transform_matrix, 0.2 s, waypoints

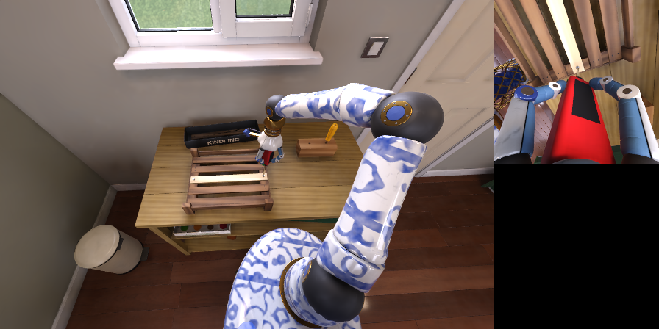R 492 163 184, -2 4 -100, 80 -60 -5, 40, tips 0 -25 146, 27 15 146, -24 14 146. Base. Camera 12 163 811, 57 10 -82, 17 -99 0
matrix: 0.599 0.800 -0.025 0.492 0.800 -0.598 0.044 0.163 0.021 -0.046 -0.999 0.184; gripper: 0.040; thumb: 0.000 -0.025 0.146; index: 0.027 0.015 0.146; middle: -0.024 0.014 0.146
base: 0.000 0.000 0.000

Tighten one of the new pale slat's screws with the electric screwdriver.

matrix: 0.599 0.800 -0.020 0.491 0.800 -0.599 0.035 0.163 0.016 -0.037 -0.999 0.173; gripper: 0.025; thumb: 0.000 0.006 0.128; index: -0.013 -0.005 0.120; middle: 0.015 -0.005 0.119
